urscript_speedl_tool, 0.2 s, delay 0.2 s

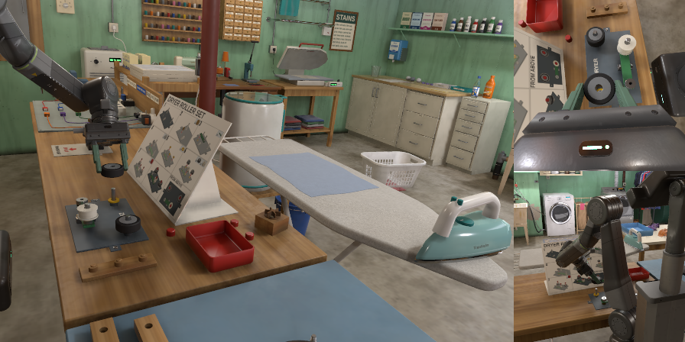R -356 384 1010, 29 79 -54, -88 0 -48, 57. Base. Camera 501, 3 34 94, 100 -9 0

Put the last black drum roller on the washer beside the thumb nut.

speedl(in_tool([-0.038, 0.000, 0.049, 0.00, 0.00, 0.00]), a=5)
rq_move(147)
set_base([0.000, 0.000, 0.00])
